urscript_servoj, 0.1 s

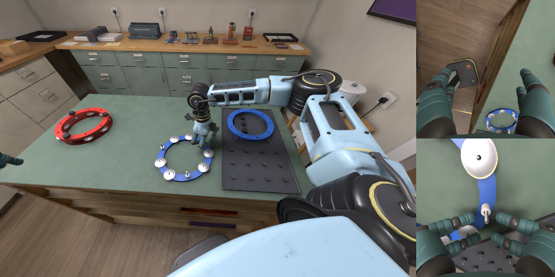R joints 97 44 -106 98 -84 85 -67, 468 -198 27, -10 -6 -99, 50 -87 0, 28, tips 19 -22 110, 19 22 110, -19 16 109, -19 -16 109. L joints 125 70 -107 104 -75 102 22, 437 343 199, 0 0 -100, 98 -21 0, 112, tips 19 66 131, 19 -66 131, -19 -66 131, -19 66 131. Torso joints 679. Base. Head -26 49. Camera 124 -34 496, 59 -29 -76, -44 -90 0
servoj([1.6932, 0.7660, -1.8492, 1.7105, -1.4672, 1.4749, -1.1750]) # right
rq_move(192) # right
set_thumb([0.019, -0.022, 0.110]) # right
set_index([0.019, 0.022, 0.110]) # right
set_middle([-0.019, 0.016, 0.109]) # right
set_ring([-0.019, -0.016, 0.109]) # right
servoj([2.1759, 1.2209, -1.8701, 1.8155, -1.3100, 1.7837, 0.3757]) # left
rq_move(0) # left
set_thumb([0.019, 0.066, 0.131]) # left
set_index([0.019, -0.066, 0.131]) # left
set_middle([-0.019, -0.066, 0.131]) # left
set_ring([-0.019, 0.066, 0.131]) # left
set_torso([0.679])
set_base([0.000, 0.000, 0.0000])
set_head([-0.4598, 0.8561])

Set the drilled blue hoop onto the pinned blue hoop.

servoj([1.7434, 0.8278, -1.8248, 1.7564, -1.4472, 1.5316, -1.2384]) # right
rq_move(168) # right
set_thumb([0.019, -0.028, 0.112]) # right
set_index([0.019, 0.028, 0.112]) # right
set_middle([-0.019, 0.027, 0.111]) # right
set_ring([-0.019, -0.027, 0.111]) # right
